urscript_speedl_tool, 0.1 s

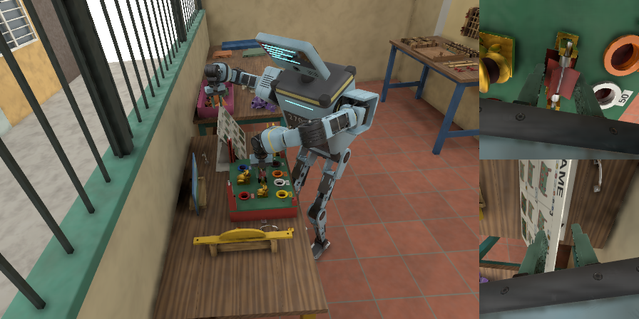R -192 727 1584, 1 100 0, -93 1 -38, 34. L 38 949 1176, 0 100 0, 100 0 2, 39. Base. Camera 1065, -5 58 81, 100 8 0

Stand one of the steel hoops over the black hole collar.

speedl(in_tool([0.012, 0.069, -0.001, 0.00, 0.00, 0.04]), a=5) # right
rq_move(196) # right
speedl(in_tool([0.000, 0.000, -0.075, 0.00, 0.00, 0.00]), a=5) # left
rq_move(151) # left
set_base([0.000, 0.000, 0.00])
